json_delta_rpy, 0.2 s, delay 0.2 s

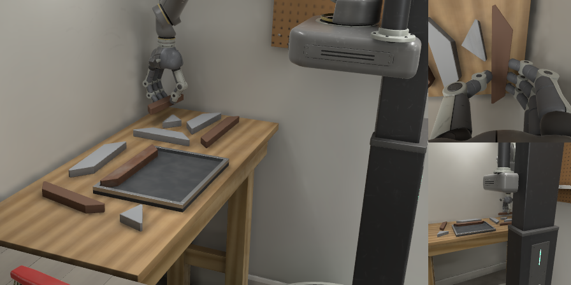R 688 -316 74, 0 0 -100, 99 -11 0, 29, tips 0 -27 175, 30 25 178, 0 25 178, -30 25 178. Camera -153 1428 639, 33 -88 -35, -93 -36 3

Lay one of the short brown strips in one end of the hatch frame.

{"arm": {"grip": 0.09}}
